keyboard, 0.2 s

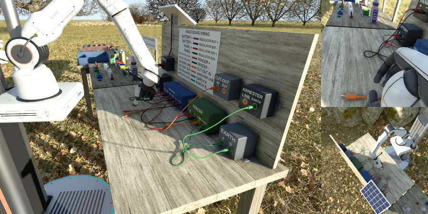R -142 446 1023, -41 91 9, 16 -2 99, 9, tips 24 45 155, 25 88 157, 9 62 105, -14 57 94, -30 55 85. Base. Camera 495, 0 42 91, 100 0 0

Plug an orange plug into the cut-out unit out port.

> a6 f4 s1 k1 q7 x1
